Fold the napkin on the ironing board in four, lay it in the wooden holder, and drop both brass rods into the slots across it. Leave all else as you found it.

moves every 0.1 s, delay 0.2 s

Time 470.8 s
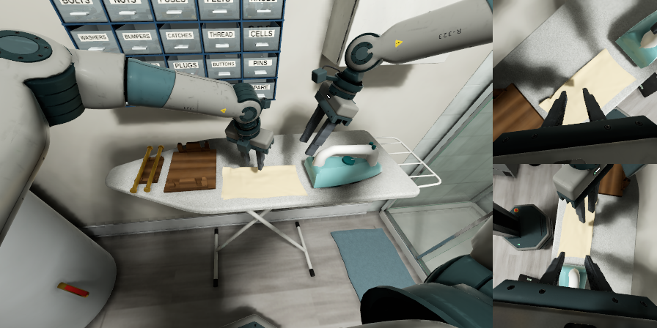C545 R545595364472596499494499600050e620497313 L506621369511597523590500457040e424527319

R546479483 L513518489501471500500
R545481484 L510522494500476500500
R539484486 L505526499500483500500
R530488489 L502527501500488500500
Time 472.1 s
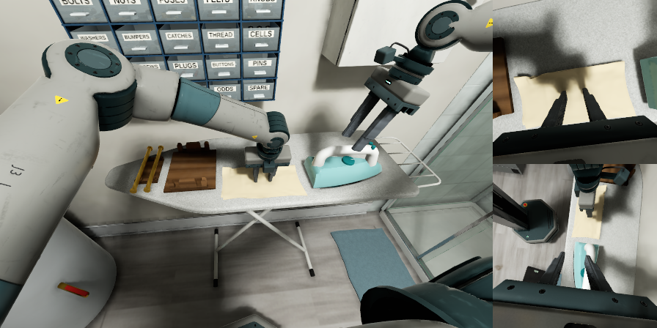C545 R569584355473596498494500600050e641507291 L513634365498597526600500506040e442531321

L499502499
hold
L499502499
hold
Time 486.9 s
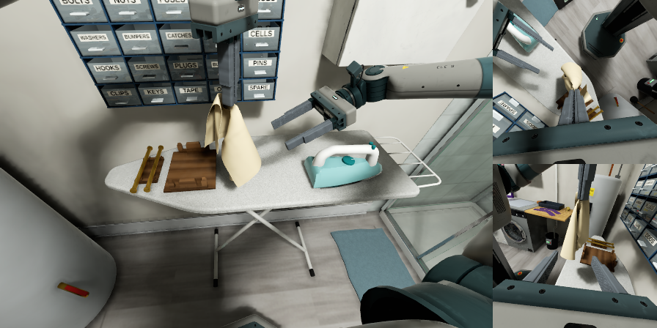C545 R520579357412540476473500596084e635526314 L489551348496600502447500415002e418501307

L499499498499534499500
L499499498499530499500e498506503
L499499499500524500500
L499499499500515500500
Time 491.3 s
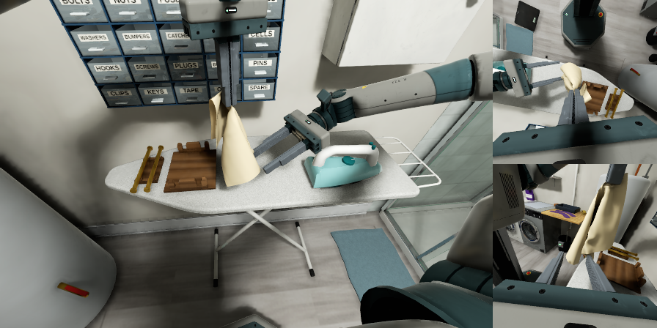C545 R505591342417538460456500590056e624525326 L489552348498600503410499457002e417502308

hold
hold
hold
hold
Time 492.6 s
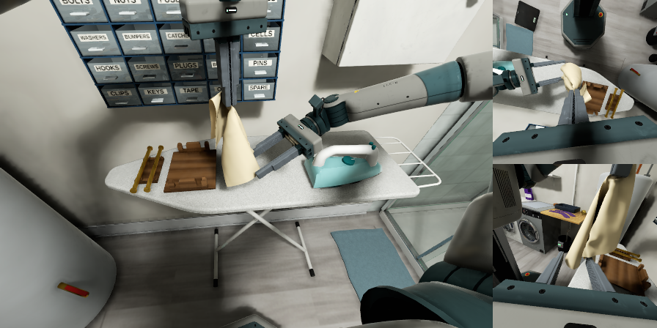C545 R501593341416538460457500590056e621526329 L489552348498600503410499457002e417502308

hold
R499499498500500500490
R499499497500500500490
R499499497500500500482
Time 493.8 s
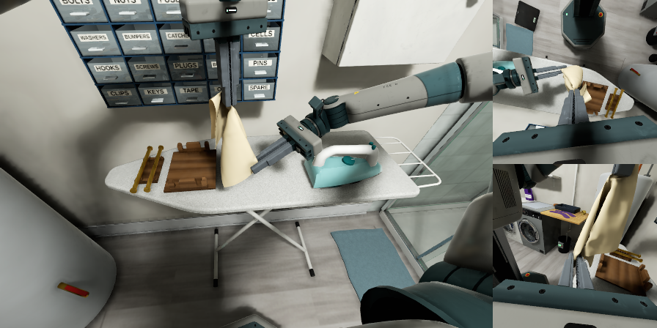C545 R501593340416537460457500590007e621526329 L489552348498600503410499457002e417502308

hold
hold
R509502499502502493500 L500505498500499500500
R519505501504504487500 L501512497499497499500
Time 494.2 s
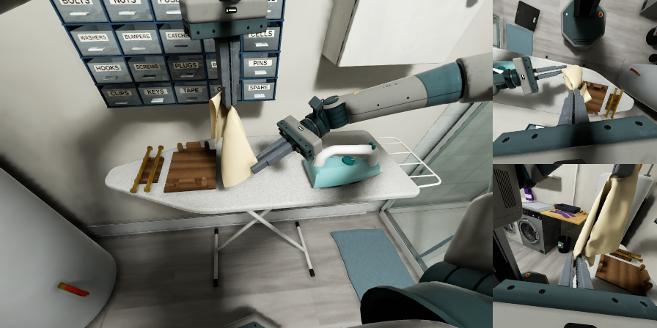C545 R501593340416537460457500590007e621526329 L489552348498600503410500457002e417502308

R528507502506505481500 L502520496499496499500
R533508503507506477500 L503524495498495498500
R536507504508507475500 L503527495498494498500
R538505505508507474500 L502529494497494498500
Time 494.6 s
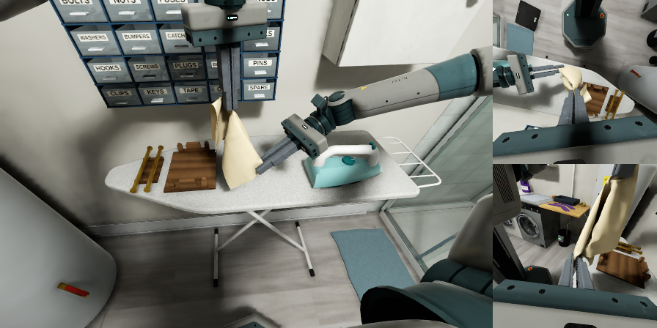C545 R506595340420547464460502592007e623520325 L490555348499600502411500454002e416504308

R538503506508507474500e474433476 L502532494497494498500
R538502506508507474500e465433477 L503533493498494498500
R537500506508507474500e463438478 L505535494498494498500
R536499506508507473500e464447479 L506536493498494497500
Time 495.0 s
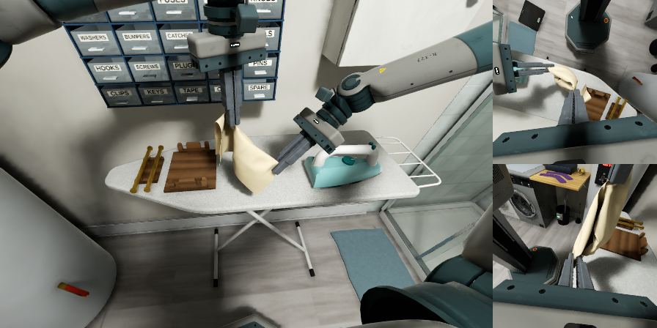C545 R518597342434570474468504595007e619501317 L491564346501600499414500449002e414509311

R534498506508508473500e463454482 L508537493497494497500
R532498506508508474500e460458484 L510537494497494498500
R529498506508507474500e458463488 L512537494497494498500
R526498505507507474500e465474494 L514536494498494498500
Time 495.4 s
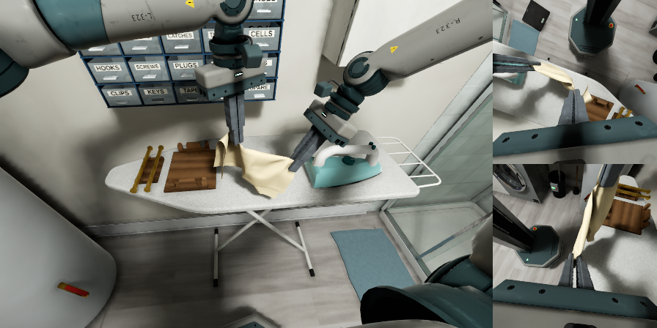C545 R530597344455588486477504597007e608483310 L493576345503600496418501443002e413516313

R523499504507506476500e477487500 L514533495498494498500
R519499503506506479500e487496505 L513528496499495498500
R513500502505504486500e493501506 L509518497
Re496502506
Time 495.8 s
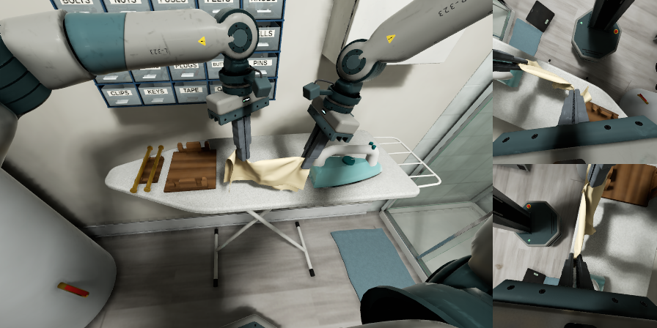C545 R539597346481598495486502599007e598473306 L497588343506600493422500437002e415523316

R502499500501501497500
hold
hold
hold
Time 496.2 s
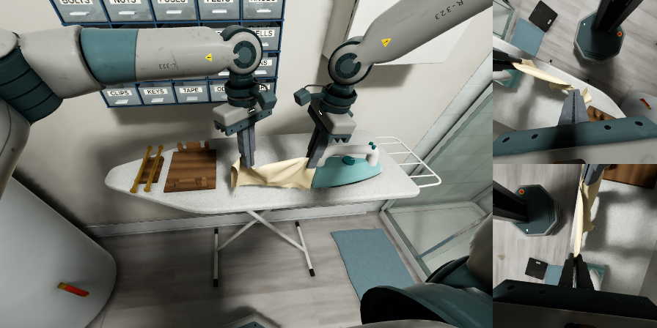C545 R542597347493600500490500599007e596473307 L500593343507600493424501435002e416526317

hold
R499499498
L499499499
hold
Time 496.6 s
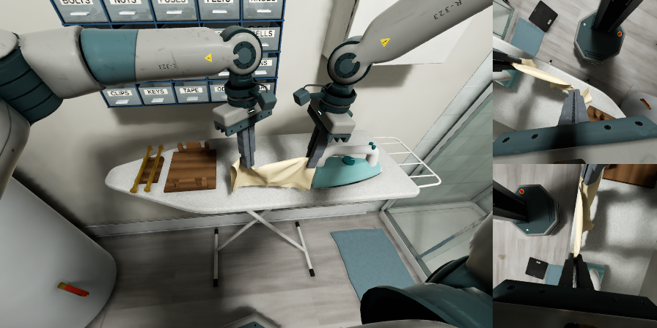C545 R542597347494600500490500599007e596473307 L500593343507600493424501435002e416526317

hold
hold
hold
hold
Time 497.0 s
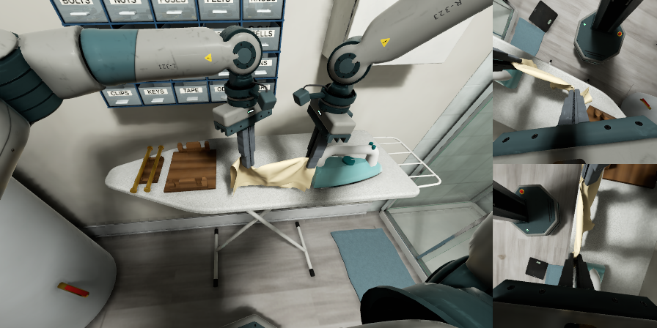C545 R542597347494600500490500599007e596473307 L500593343507600493424501435002e416526317

hold
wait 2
R499499499500500501500 L500499499498493496500
R498499499500500502500e512509504 L501499499496487492500
R498498499500500503500e517513504 L501500499494480487500
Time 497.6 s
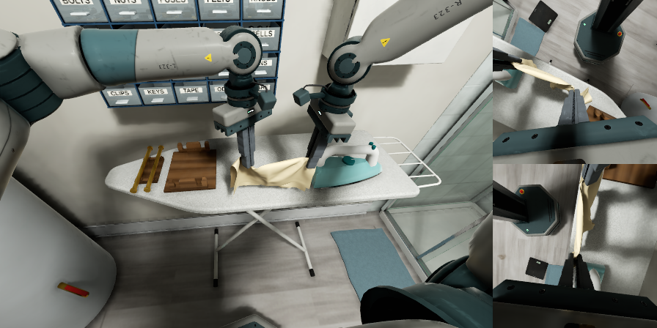C545 R542597347493600500490500599007e596473307 L499593343507600493424501435002e416526317

R497498499500500503500e520515505 L500500499494477485500
R498498498500500503500e520516504 L500499499494476484500
R498499498499500503500e520516505 L500499499494475483500
R498499498499500503500e519517505 L501498498494475483500
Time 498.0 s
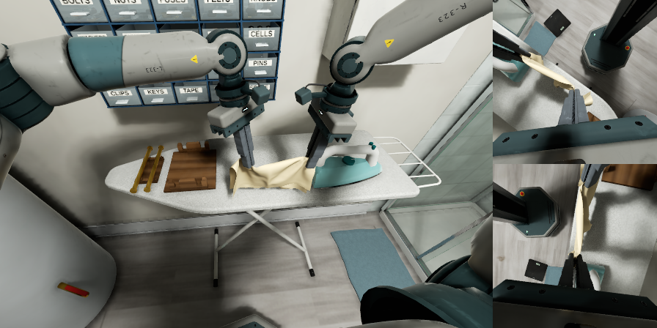C545 R542597347491600500490500599007e600475307 L500594343519598490437505422002e409530316

R498499499499500504500e519517504 L500499498493475483500
Re519517504 L500499498493475483500
R499499499500500503500 L499499499493475483500
R499499498500500503500e519518503 L499498499493475483500
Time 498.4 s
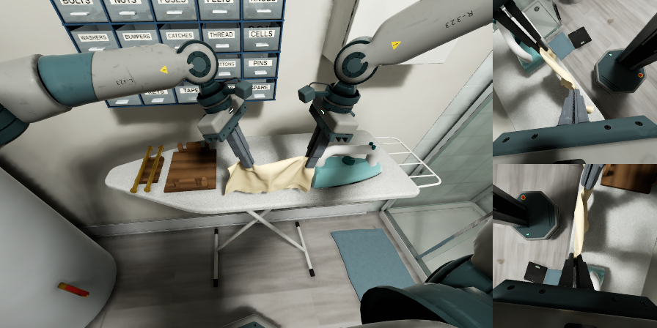C545 R541597347487599499490500599007e607480308 L500594343540591492462508408002e397536313

R499498498500500503500e519518503 L499499498494476484500
R499499498500500503500 L499499498494477485500
R500499499500500503500 L500499498495480487500
L500499498496486490500
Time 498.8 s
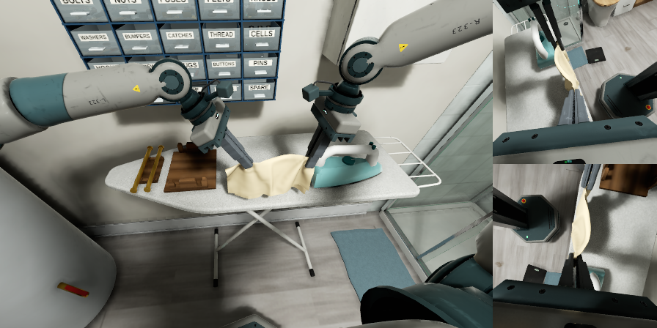C545 R541597347484599498490500599007e614486308 L500593343557582499491505400002e385542308

hold
L499499498
hold
hold
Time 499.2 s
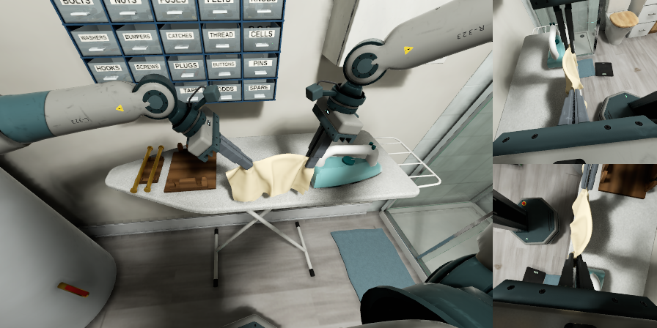C545 R541597347481598498490500599007e617489308 L500594343566575506510500400002e378546304

hold
hold
hold
hold
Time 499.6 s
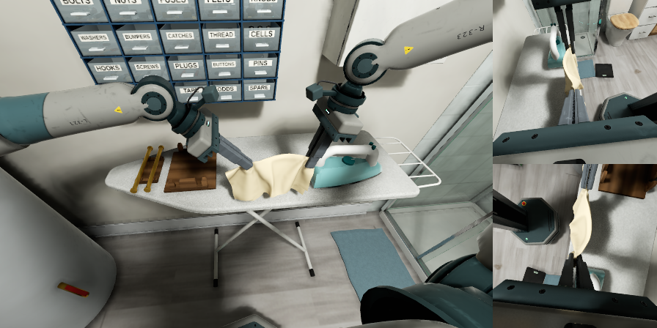C545 R541597347481598498490500599007e617489308 L500594343567574506510499401002e378547304

hold
hold
hold
hold
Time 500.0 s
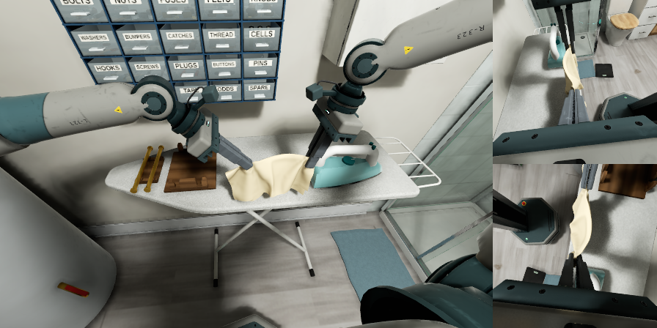C545 R541597347481598498490500599007e617488308 L500594343567574506510499401002e378547304

R499499499500500499500 L499499499500500501500
R500500499500500495500e488496508 L499501499500500508500e512483506
R501501499501500489500e479493513 L498502499499500515500
R503501499502500485500e473492517 L496503498498500520500
R504501499502501485500e473494518 L494502498498500521500
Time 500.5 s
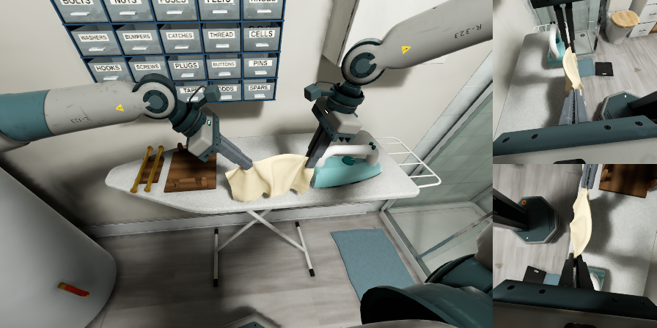C545 R541597347484599498490500599007e616488309 L500594343564577506510500401002e379545305

R503501499501501489500e480496514 L494501499499500516500
hold
R500499499
L498499498
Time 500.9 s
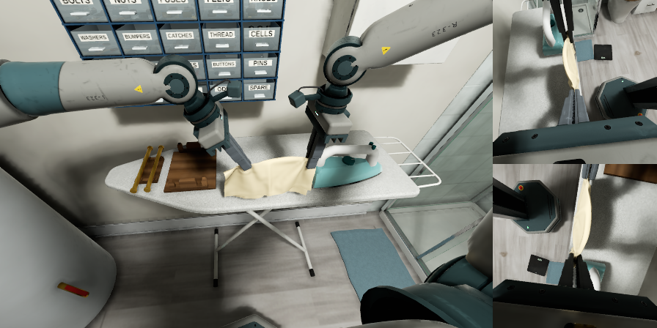C545 R543598347499600500491500600007e608485313 L499595343546588505510500400002e388533308

hold
hold
hold
hold
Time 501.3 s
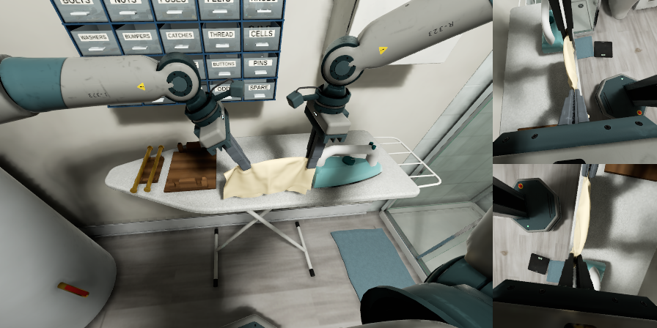C545 R543598347500600500491500600007e607485314 L499595343545589505510500400002e389532309

hold
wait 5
R498508502e503513511 L498508504500500502500
R497516507500499501500e507523518 L496517510499500505500
R497525512500499502500e505528523 L495526517499500506500
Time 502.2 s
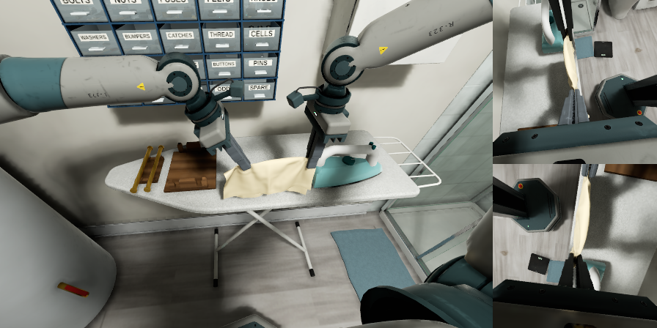C545 R543598347500600500491500600007e607485314 L499595343545589505510500400002e389532309

R497528517 L496530521499500506500
R496530520501500502500 L495532525500500505500
R495529522 L495531527
R495528525501500501500 L495531529
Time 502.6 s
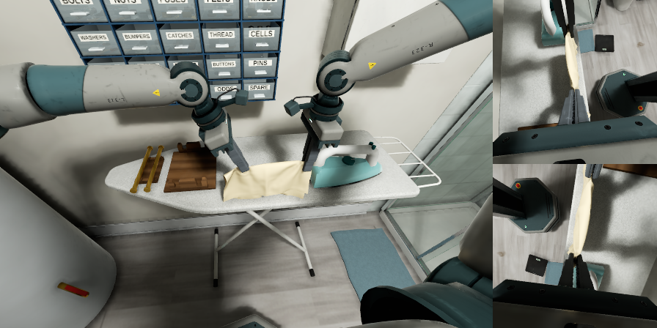C545 R542606351498600499490501600007e608492319 L497603349539592503510499400002e393534311

R496528527 L495531530
R496528528 L496531530
R497528528 L496531530
R497527527 L496529529
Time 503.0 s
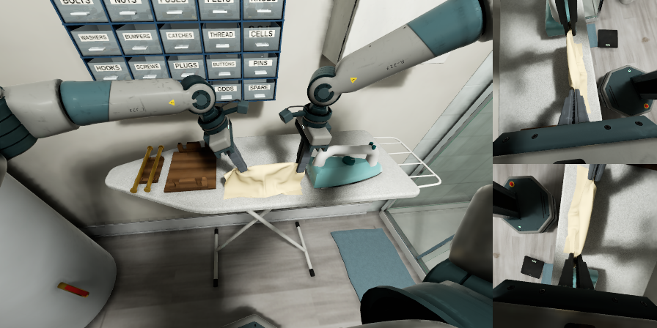C545 R541616360497600500490500600007e605498327 L496614358537593503510500400002e397541314

R497525525 L497528527
R497523524 L497526526
R497522523 L496525525
R497521521 L497524523
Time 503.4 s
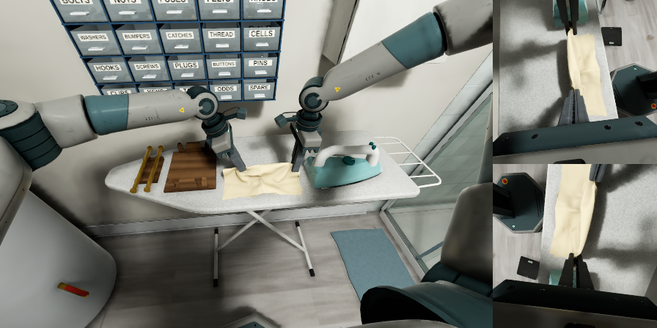C545 R540625369497600500490500600007e600504333 L495624368537593503510500400002e401549316

R497519519500500500515 L497521521501500500514
R497513514 L498515516
R498505510 L498505511
R498494508 L498492508500499500500
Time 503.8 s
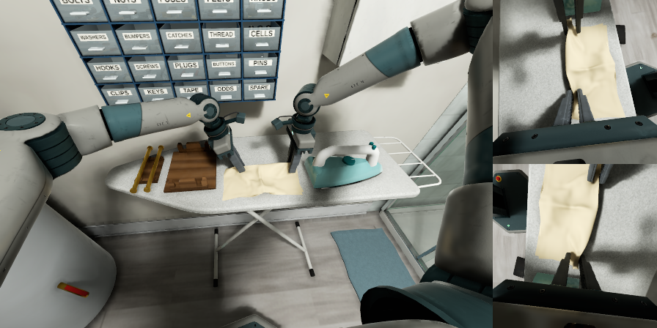C545 R539632376497600499490500599022e596510338 L495632376537593503509500400016e406556317

R498485509 L499480506500497500540
R498478510e498499500 L502474503500491501540e505481502
R499474509 L505474498499485501515e503475501
R500470504501500502500 L509476493498476502500e503470500
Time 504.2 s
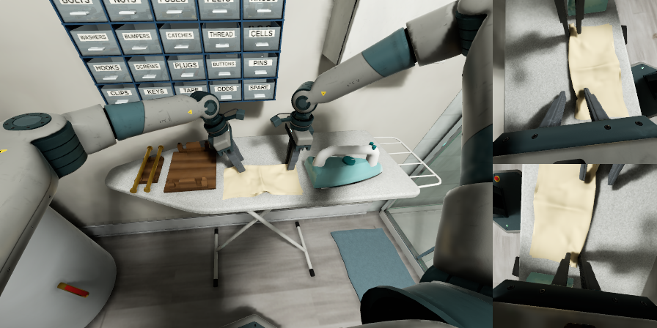C545 R539630379497600499490500599022e595511340 L494629379537593504511500401056e408556318

R502467497500500503500 L511479489497470502500
R505462487500500504500 L513481486497466503500
R507458480500500505500 L514483485497464503500
R508454475500500506500 L514487485497464502500
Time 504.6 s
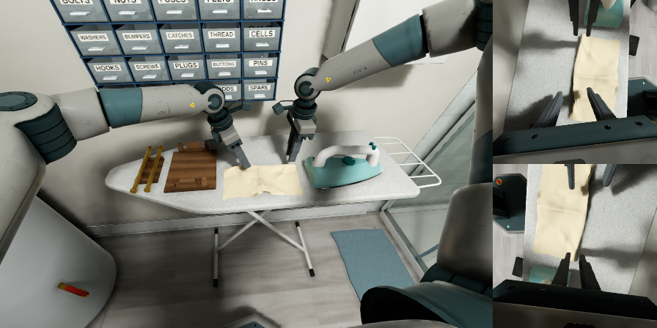C545 R539621381495600500490500599022e598508337 L497622377533594511537498407061e408547318

R510454473499500506500 L515490485496463502500
R514455473499500506500 L515495485496463502500
R519457473498500506528 L516499485496463503500
R525460473498500507500 L516504485497464503500
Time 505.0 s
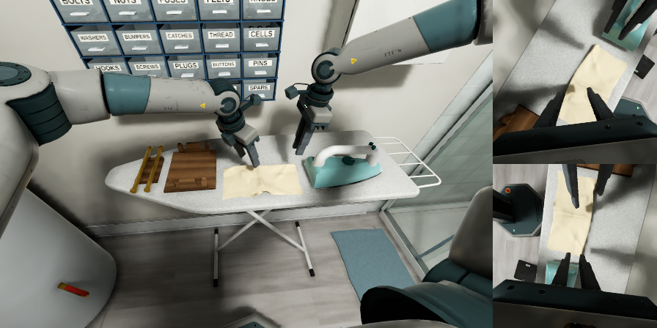C545 R542607374488599500490499599022e609503328 L502618373524595519571496430061e413536318

R531464474499500506500 L517506485497464503500
R536469475499500506500e549523461 L517509484497464503500
R540473477499500505500e547530462 L517510485497465502500e543494503
R542477479499500505500 L514512488497469502500
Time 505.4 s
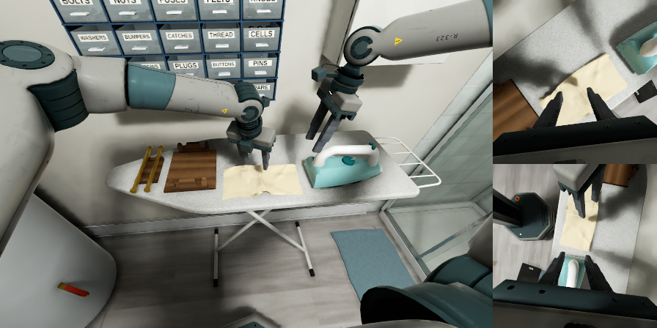C545 R550594365481598499490499600050e624504315 L508620368512597523593497464061e424530319

R541480481499500504500 L511515491498474502500
R536484483499499504500 L506518495498479502500
R528487486 L504521498499483501500
R517492491 L501516500
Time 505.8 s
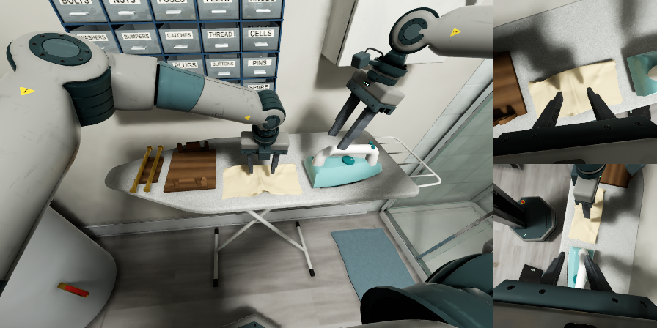C545 R563586359475597498490499600050e639514301 L512624365501598522600499497061e435528320

hold
L499503499500498500500
hold
hold
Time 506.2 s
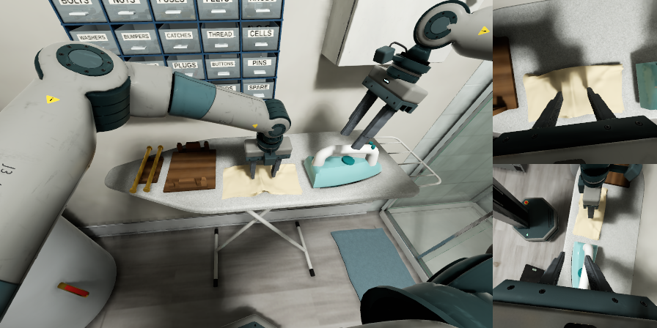C545 R569584356473596498489500599050e645522295 L512629365498598521600500509061e440531321

hold
hold
L498503499500501500500
L497508498500502500500
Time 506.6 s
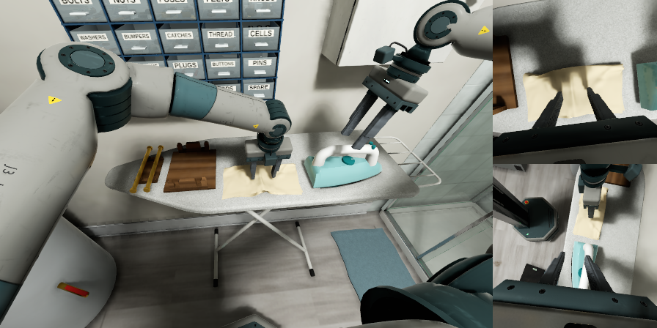C545 R569584356473596497489500599050e645522296 L513629365498598521599500510061e441532321

L496512498
L496512498500502500500
L497509498
hold
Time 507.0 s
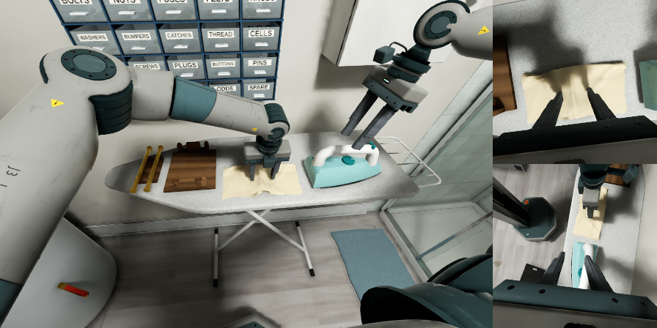C545 R569584356473596497489500599050e645522296 L512632365498598521600500508061e440533321

L499501499
hold
hold
L499500499
L499502500
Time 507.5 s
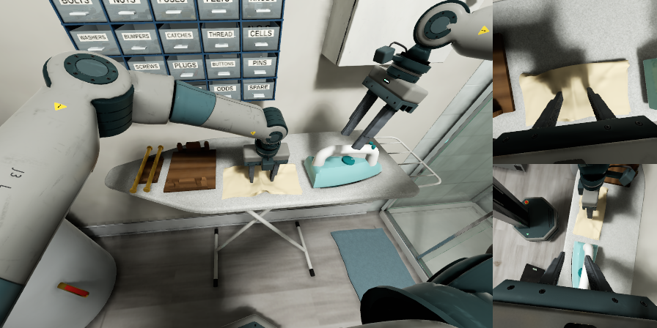C545 R569584356473596497489500599050e645522296 L512634365498598521600500507061e440534321

L499503500
L499504501
L499504500
hold
R500499499
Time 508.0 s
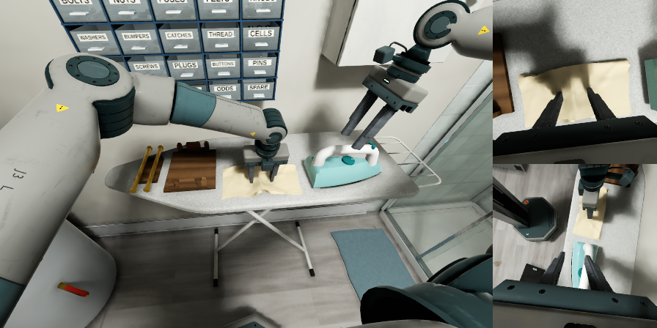C545 R569584356473596497489500599050e645522296 L512635365498598521600500507061e440535322

L499503500
L499502499500501500492
L498502499
L497502499500500500493
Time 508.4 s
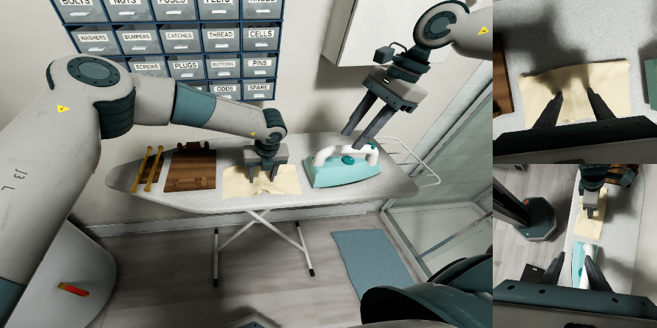C545 R569584357473596497489500599050e645522296 L512635366498598521600500507061e440535322

L496502499
L496502498500500500493
L496502498
L496502498500500500493
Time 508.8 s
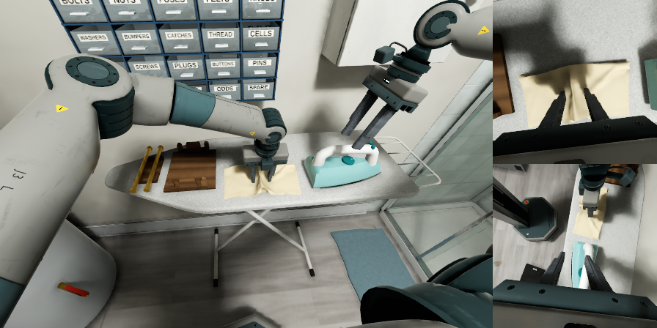C545 R569584356473596497489500599050e645522296 L511635366499598520600500507046e440535322

L495502498
L496502498500500500493
L495502499
L496502499500500500493
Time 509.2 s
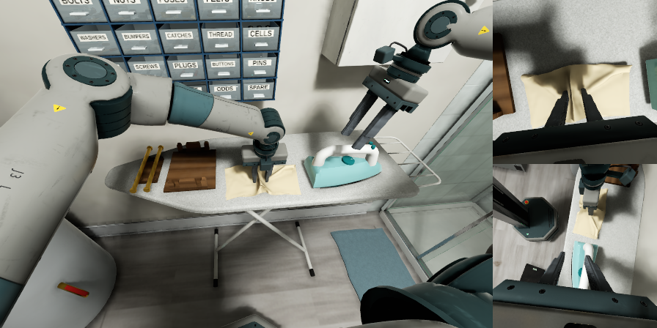C545 R569584356473596497489500599050e645522296 L511635366499598520600500507032e439535322

L495503498
L496502498500500500492
L495502498
L496503498500500500497
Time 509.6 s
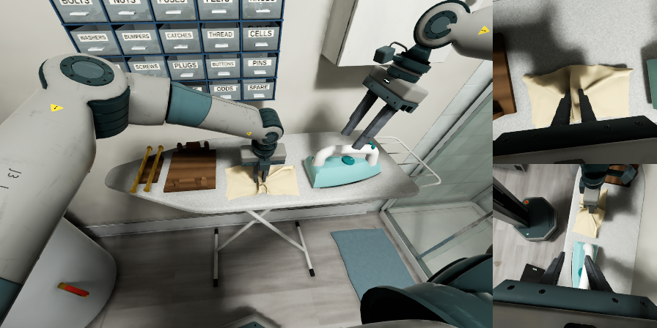C545 R569584356473596497489500599050e645522296 L510635366499598521600499507018e438535322

L495503498
L496502498500500501495
L495502498
hold
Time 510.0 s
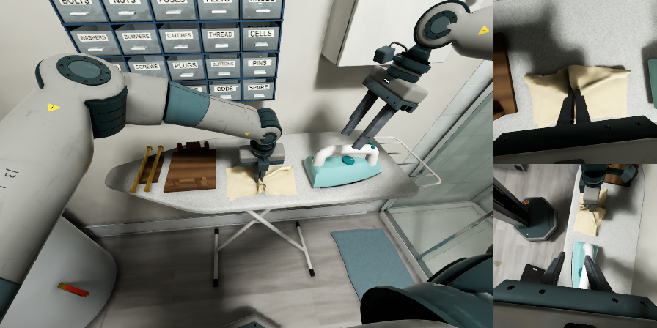C545 R569584356473596497489500599050e645522296 L509635365499598521600499507005e437535322

hold
L496502498500500500500
hold
L495498499
L494489500
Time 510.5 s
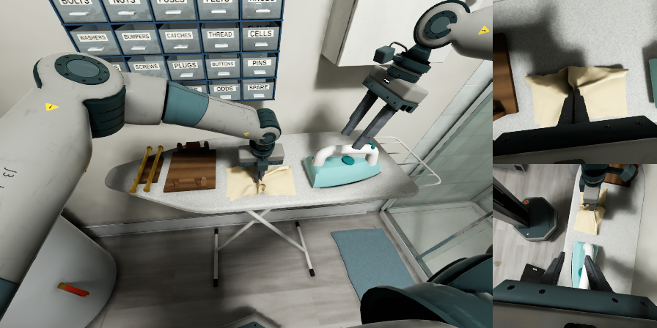C545 R569584356473596497489500599050e645522296 L508635365499598521600499507002e436535322

L492479501
L491470502
L490468501
L491469501
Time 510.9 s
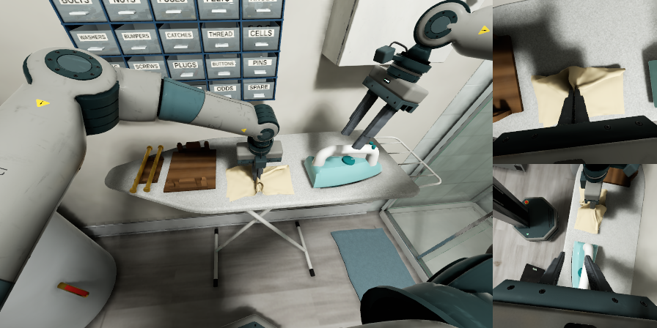C545 R569584356473596497489500599050e645522295 L507631366499598521600500507002e435533321

L493475501
L495485500
L498492500
L499497499
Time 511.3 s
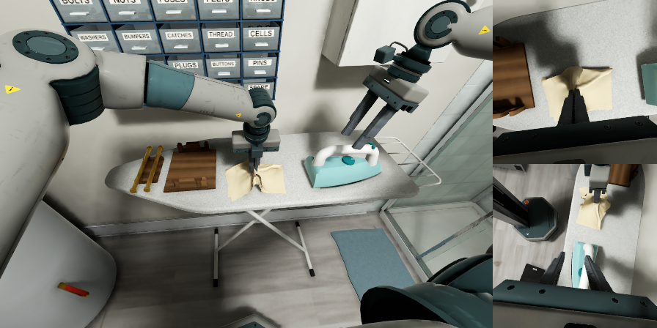C545 R570584356473596497489500599050e645522296 L504622367499598521600500507002e432527320

hold
hold
L498488499
L496477500
L494468501
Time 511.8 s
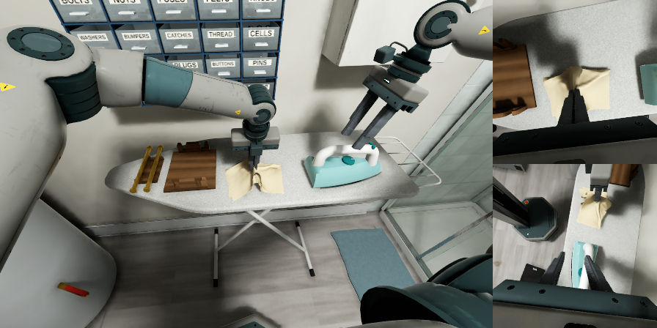C545 R570584356473596497489500599050e645522295 L504621367499598521600500507002e431527319

L494468500
L496476500
L497486499
hold
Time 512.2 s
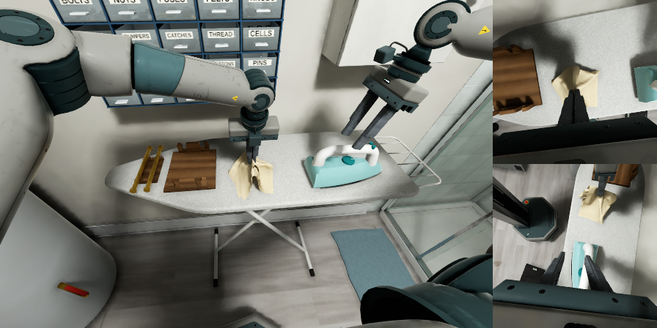C545 R570584356473596497489500599050e645522295 L502612367499598521600500507002e429522318

hold
hold
hold
L491492502
L481485506
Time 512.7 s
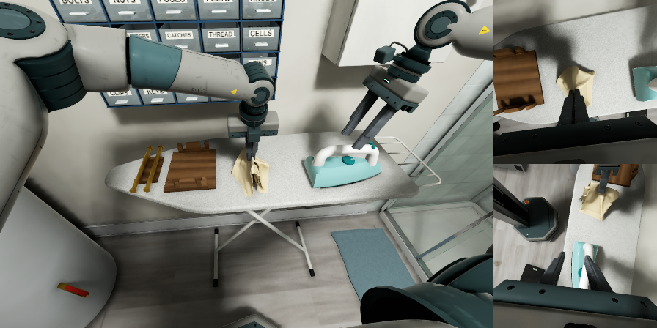C545 R570584356473596497489500599050e645522295 L502610367499598521600500507002e429520318

L469478511501500499500
L461476514501499497500
L455479516502499495500
L453484517503498493500
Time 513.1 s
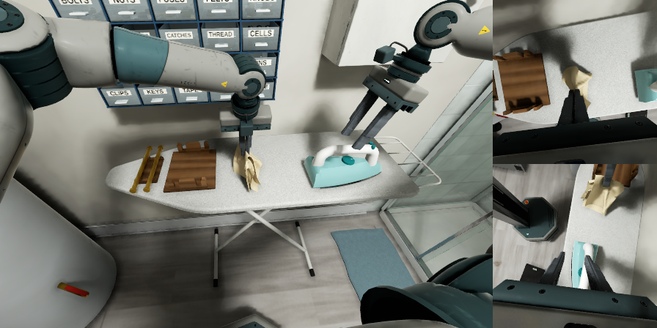C545 R569584356473596497489500599050e645522295 L496605370499598521600499507002e425519317

L451489518503498492500e452503488
L452491517504498491500
L456493515504498492500
L463494513503498493500
